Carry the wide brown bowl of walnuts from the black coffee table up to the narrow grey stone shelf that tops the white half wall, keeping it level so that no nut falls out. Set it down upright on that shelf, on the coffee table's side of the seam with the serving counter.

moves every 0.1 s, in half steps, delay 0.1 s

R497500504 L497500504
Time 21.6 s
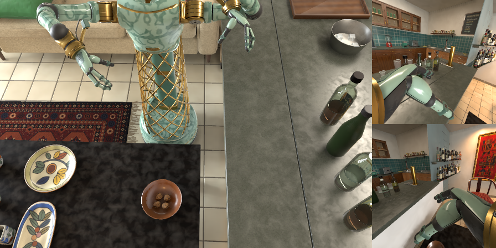C558 R433688416577563498506489401080t513490603i518589604m503590605e369681485 L534683442468560427413512548081t513510603i518411604m503411605e560700507

L496500502
L486506496505504502500
L473516487514510504500
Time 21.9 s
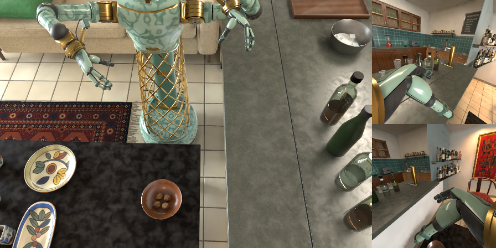C558 R433688416577563498506489401080t513490603i518589604m503590605e369681485 L534683442468560427413512548081t513510603i518411604m503411605e560700507

L457526480522516506500
L442540477530520509500
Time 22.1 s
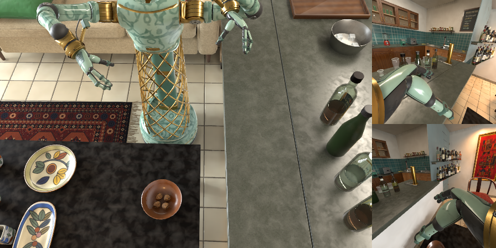C558 R433688416577563498506489401080t513490603i518589604m503590605e369681485 L531685440465563431415508551081t513510603i518411604m503411605e560698506

L429552477539520513500
L419562480547520516500e479452461
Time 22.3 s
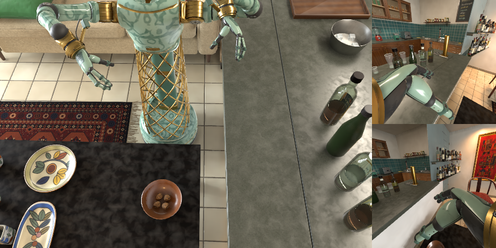C558 R433688416577563498506489401080t513490603i518589604m503590605e369681485 L525690438458569441419499558081t513510603i518411604m503410605e559695503

R499500503 L413574486555516518500e473448458
L413580495562508521500e464446451
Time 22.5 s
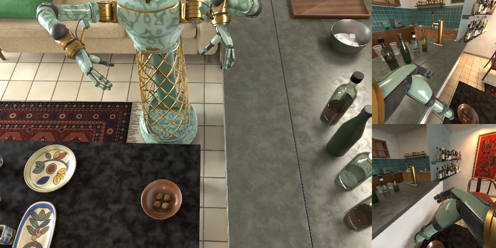C558 R433688416577563498506489401080t513490603i518589604m503590605e369681485 L516697435450576458424484562081t513510603i518411604m503410605e557690499

L417584502567500523500e455448447
L422584508569488522500e446450443
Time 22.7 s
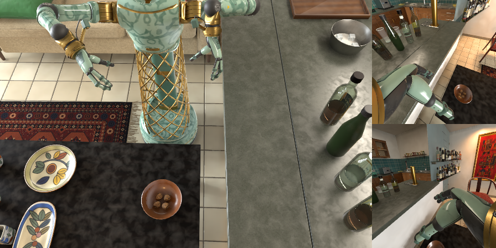C558 R433688416577563498506489401080t513490603i518589604m503590605e369681485 L506706435443579479428464559081t513510603i518411604m503410605e553684493

L431582508565474519500e436454441
L440578503560462515500e428460443
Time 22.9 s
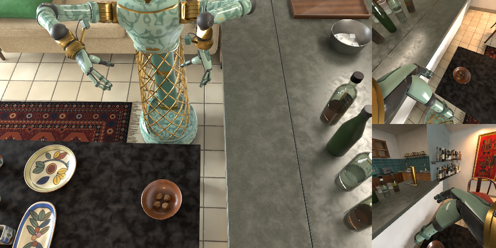C558 R433688416577563498506489401080t513490603i518589604m503590605e369681485 L497716436437577497429444543081t513510603i518411604m503410605e547679487

L450572495553450510500e419468443
L460566485544442506500e415476448
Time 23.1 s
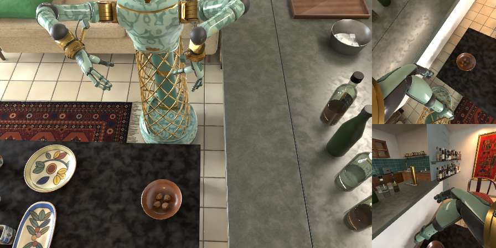C558 R433688416577563498506489401080t513490603i518589604m503590605e369681485 L490725436432573506429432518081t513510603i518411604m503410605e539674481

L471562472531436499500e411482453
L483554459519434494500e409490458
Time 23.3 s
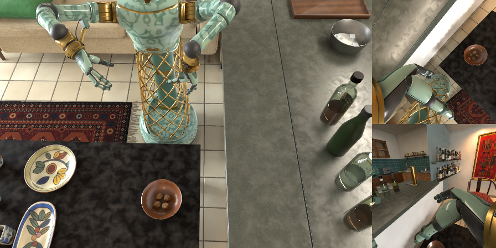C558 R433688416577563498506489401080t513490603i518589604m503590605e369681485 L485732434430571504429430490081t513510603i518411604m503410605e530671476

L489544449507436492500e411498466
L494534442495440491500e415504473
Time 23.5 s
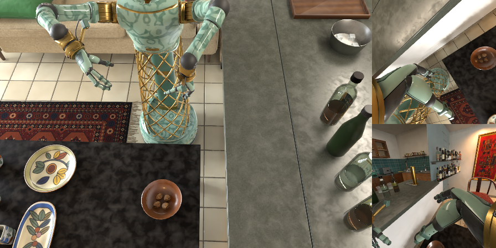C558 R433688416577563498506489401080t513490603i518589604m503590605e369681485 L483739429432573493433434466081t513510603i518411604m503410605e520669471

L497522440485448490500e422508478
L497512440481454490500e430512483
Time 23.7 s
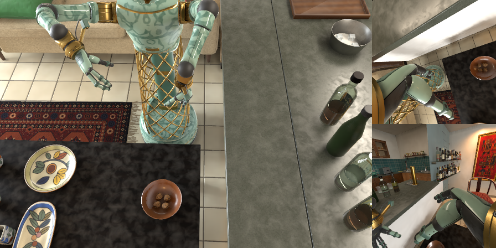C558 R433688416577563498506489401080t513490603i518589604m503590605e369681485 L482743422438575477440436452081t513510603i518411604m503410605e511669469

L496504443480462493500e436518487
L496496450478470494500e445516491
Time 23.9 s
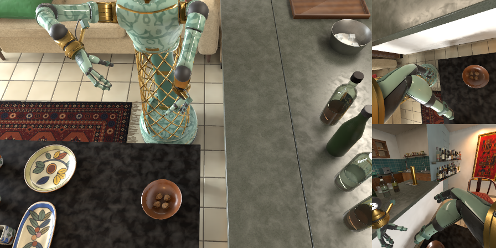C558 R433688416577563498506489401080t513490603i518589604m503590605e369681485 L482744414447575461447435446081t513510603i518411604m503410605e503670467

L494492460479478495500e456514494
L495492469483484498500e468514495
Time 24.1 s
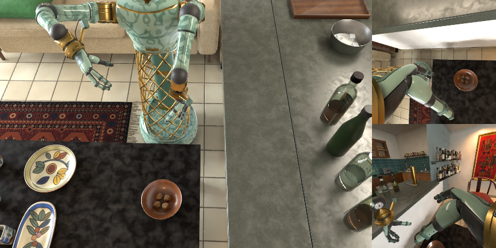C558 R433688416577563498506489401080t513490603i518589604m503590605e369681485 L482744408454573450452432445081t513510603i518411604m503410605e497671467

L497494481488490499500e479514495
L499496494493496499500
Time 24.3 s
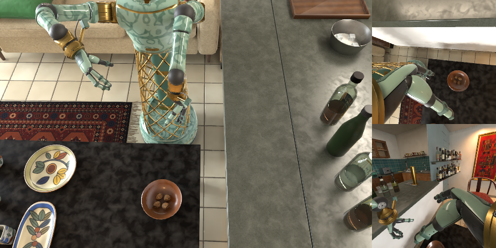C558 R432688416578563498506489401080t513490603i518589604m503590605e369681485 L481743403458570442454429447081t513510603i518411604m503410605e493672467

hold
hold
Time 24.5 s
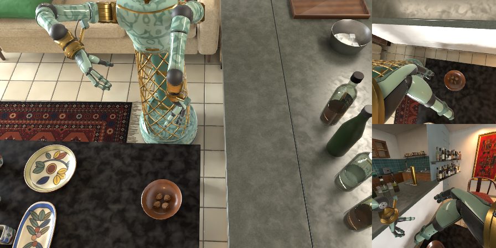C558 R433688416577563498506489401080t513490603i518589604m503590605e369681485 L480742402459569440455427448081t513510603i518411604m503410605e492672467

hold
R502500504
hold
L504500507
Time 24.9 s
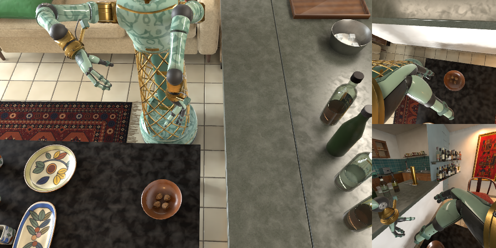C558 R433688416578563498506489401080t513490603i518589604m503590605e369681485 L480742402459568439455427448081t513510603i518411604m503410605e492672467

hold
hold
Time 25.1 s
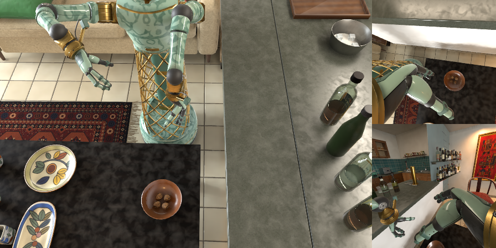C558 R432688416578563498506489401080t513490603i518589604m503590605e369681485 L480742402459568439455427448081t513510603i518411604m503410605e492672467

hold
R502502504 L504502503
R502506504e503510494 L504508503e501516493
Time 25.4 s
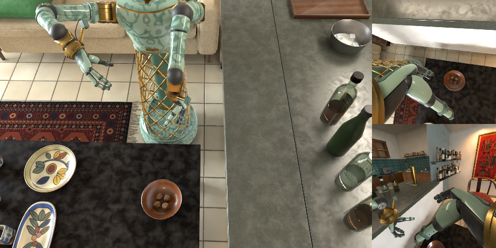C558 R433688416578563498506489401080t513490603i518589604m503590605e369681485 L481742403459568439455427448081t513510603i518411604m503410605e492672468

R504514503e503516494 L502514504e499522494
R504520503e503522494 L502520504e500528496
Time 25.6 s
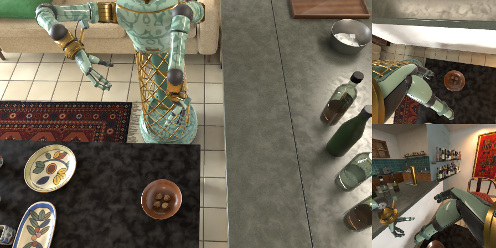C558 R432689416578563498506489401080t513490603i518589604m503590605e369682485 L481743402459568439455427448081t513510603i518411604m503410605e492673467

R502526504e504528495 L502526504e500534496
R502532504e504534495 L502532504e500542496
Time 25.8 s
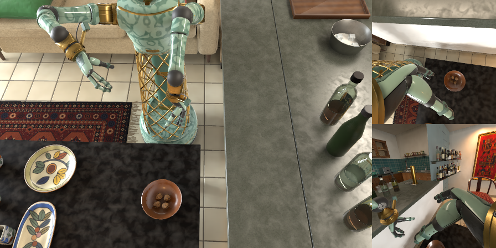C558 R433691416578563498506489401080t513490603i518589604m503590605e369684485 L481745402459568439455427448081t513510603i518411604m503410605e492675467

R504536503e503540494 L502536504e500546496
R504542503e503544494 L502542504e501548493
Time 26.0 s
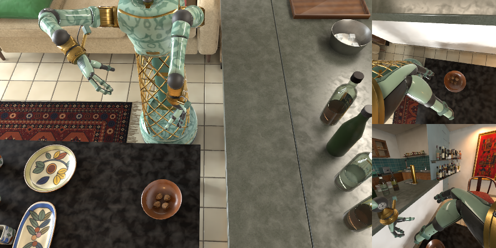C558 R432695416578563498506489401080t513490603i518589604m503590605e369688485 L481749402459568439455427448081t513510603i518411604m503410605e492679467

R502548504e500546496 L502548504e500552491
R502548504e500546496 L502548504e500552491
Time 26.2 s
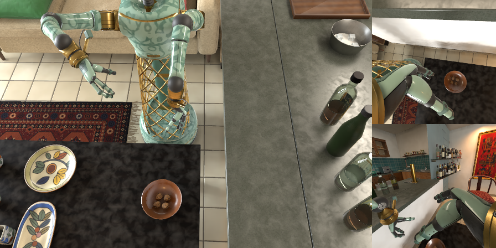C558 R433700416578563498506489401080t513490603i518589604m503590605e369692485 L481754402459568439455427448081t513510603i518411604m503410605e492683467

R502544504e502544495 L502544504e499550494
R503542505e502542495 L502542504e499550494
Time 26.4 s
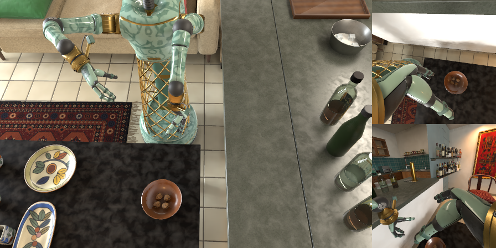C558 R432705416578563498506489401080t513490603i518589604m503590605e368697485 L481759402459568439455427448081t513510603i518411604m503410605e492688467

R503542505e504542495 L502542504e501548493
R504540503e503542494 L504540503e502548495
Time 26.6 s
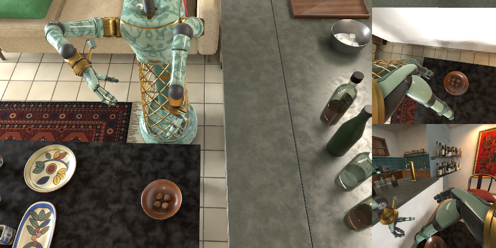C558 R432710416578563498506489401080t513490603i518589604m503590605e368702485 L480764402459568439455427448081t513510603i518411604m503410605e492693467

R504540503e503542494 L504540503e500548496
R502538504e503540494 L502538504e500546496
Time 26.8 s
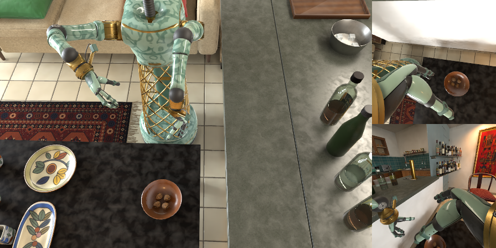C558 R433715416578563498506489401080t513490603i518589604m503590605e368706485 L481769402459568439455427448081t513510603i518411604m503410605e492697467

R502534504e504540495 L502536504e500544496
R502538504e503540494 L502538504e500546496
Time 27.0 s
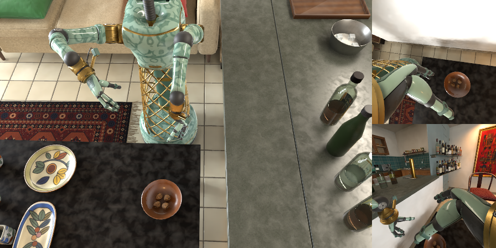C558 R433719416578563498506489401080t513490603i518589604m503590605e368711485 L481773402459568439455427448081t513510603i518411604m503410605e492702467

R504540503e503540494 L502540504e500548496
R504542503e503542494 L502542504e499548494
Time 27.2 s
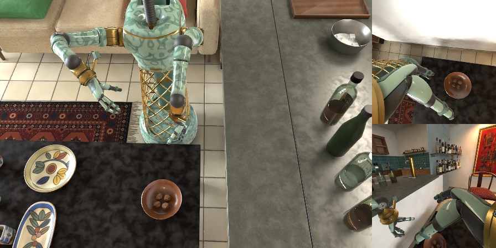C558 R433723416578563498506489401080t513490603i518589604m503590605e368715485 L481777402459568439455427448081t513510603i518411604m503410605e492706467

R501540502e502542495 L502540504e499548494
R501538502e503542496 L502538504e500546496
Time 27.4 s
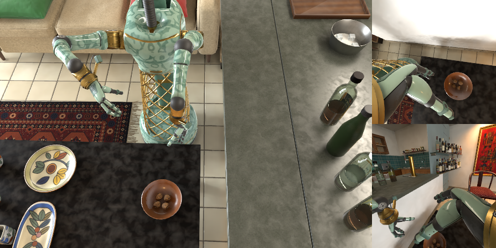C558 R433728416578563498506489401080t513490603i518589604m503590605e368720485 L481782403459568439455427448081t513510603i518411604m503410605e492711467

R502538504e504540495 L502538504e500546496
R502538504e504540495 L502538504e502548495
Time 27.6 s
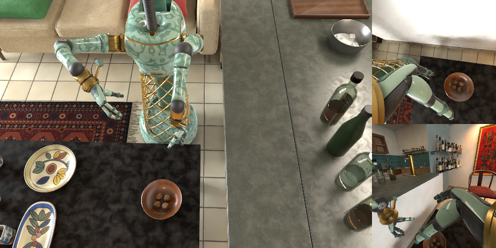C558 R432732416578563498506489401080t513490603i518589604m503590605e368724485 L481786403459568439455427448081t513510603i518411604m503410605e492715467

R504542503e503544494 L501542502e502550495
R504542503e503544494 L501542502e499550494
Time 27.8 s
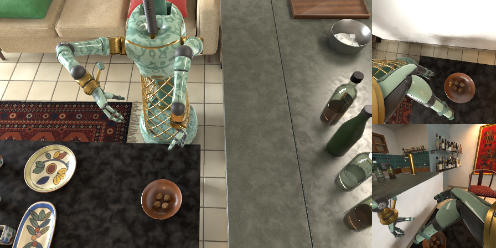C558 R432737416578563498506489401080t513490603i518589604m503590605e368728485 L481791403459568439455427448081t513510603i518411604m503410605e492719467

R502542504e502544495 L502542504e499548494
R502540504e502542495 L502540504e500546496
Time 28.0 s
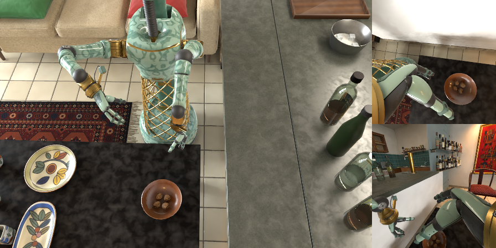C558 R433742416578563498506489401080t513490603i518589604m503590605e368733485 L481796403459568439455427448081t513510603i518411604m503410605e492724467

R502538504e503540496 L502538504e500546496
R502538504e504540495 L504538503e500546496
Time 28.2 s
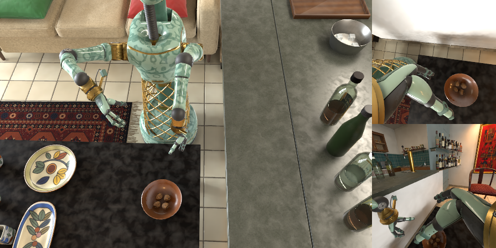C558 R433746416578563498506489401080t513490603i518589604m503590605e368738485 L481800403459568439455427448081t513510603i518411604m503410605e492729467

R504540503e503542494 L503540501e500548496
R503540501e503542494 L501540502e500548496
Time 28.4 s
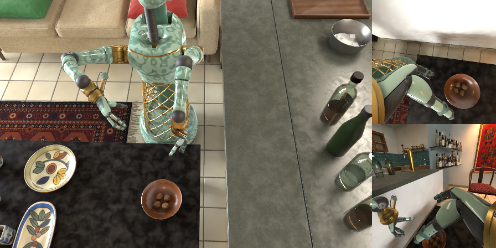C558 R433751416578563498506489401080t513490603i518589604m503590605e368742485 L481804403459568439455427448081t513510603i518411604m503410605e492733467

R501540502e502542495 L502540504e500548496
R502540504e503544496 L502542504e500548496
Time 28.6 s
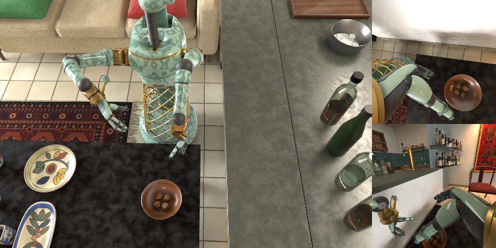C558 R433755416578563498506489401080t513490603i518589604m503590605e369747485 L481809402459568439455427448081t513510603i518411604m503410605e492738467

R502542504e503544496 L501542502e500548496
R502540504e502542495 L501540502e500548496
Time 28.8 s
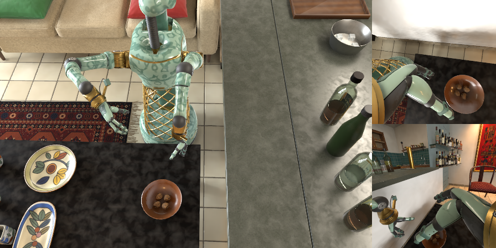C558 R433760416578563498506489401080t513490603i518589604m503590605e368752485 L481814403459568439455427448081t513510603i518411604m503410605e492742467

R502538504e503542496 L502538504e500546496
R504540503e503542496 L502540504e500546496
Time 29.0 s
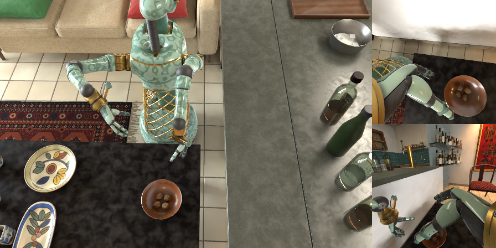C558 R433764416578563498506489401080t513490603i518589604m503590605e368756485 L481818402459568439455427448081t513510603i518411604m503410605e492747467

R503542501e502542495 L501542502e502548495
R501542502e502542495 L501542502e502546495
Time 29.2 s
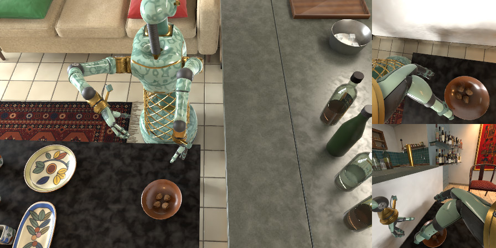C558 R433769416578563498506489401080t513490603i518589604m503590605e368761485 L481823403459568439455427448081t513510603i518411604m503410605e492752467

R502538504e503540496 L502538504e500544496
R502538504e503540496 L502538504e498544496
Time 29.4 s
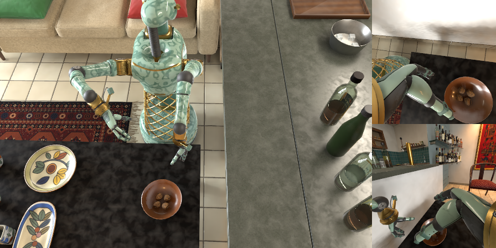C558 R433773416578563498506489401080t513490603i518589604m503590605e368765485 L481827403459568439455427448081t513510603i518411604m503410605e492756467

R502538504e503540496 L501538502e500546496
R503538501e503542496 L501538502e500546496
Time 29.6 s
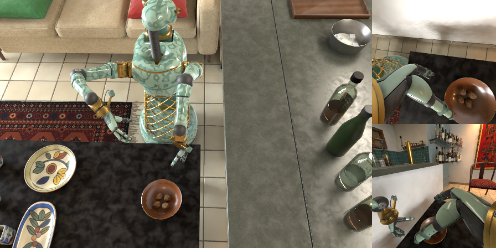C558 R433778416578563498506489401080t513490603i518589604m503590605e368769485 L481832403459568439455427448081t513510603i518411604m503410605e492760467

R503536501e504540495 L501536502e501544497
R501530502e504538495 L502532504e501542497
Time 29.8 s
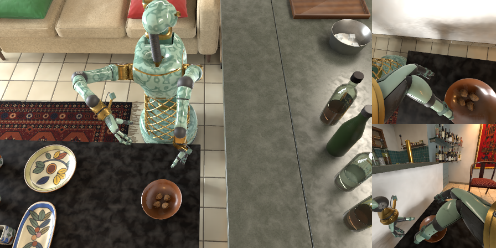C558 R433782416578563498506489401080t513490603i518589604m503590605e368774485 L481836403459568439455427448081t513510603i518411604m503410605e492765467

R502524504e504532495 L502524504e499536498
R502518504e503524496 L501518502e501528497
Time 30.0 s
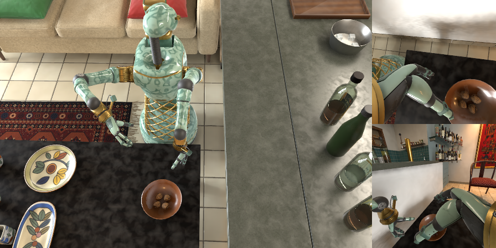C558 R433786416577563498506489401080t513490603i518589604m503590605e369778485 L481840403459568439455427448081t513510603i518411604m503410605e492769467

R501510502e503514496 L501512502e500518496
R501506502
